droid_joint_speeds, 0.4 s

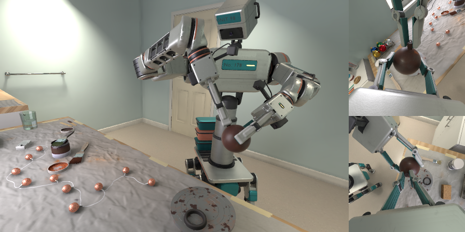R joints 86 47 -67 80 -116 100 -72, 677 -290 296, 25 39 -88, 94 -31 13, 17. L joints 78 -11 -74 42 -93 44 -85, 707 -265 242, 28 -82 -49, -84 4 -55, 77. Torso joints 319. Camera 1147 -495 443, -95 11 -28, 11 99 3

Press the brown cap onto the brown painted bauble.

[-0.38, 0.28, 0.27, 0.60, -0.15, -0.67, 0.59, 0.94, 0.00, 0.00, 0.00, -0.01, 0.01, 0.00, -0.01, 0.53, 0.000]
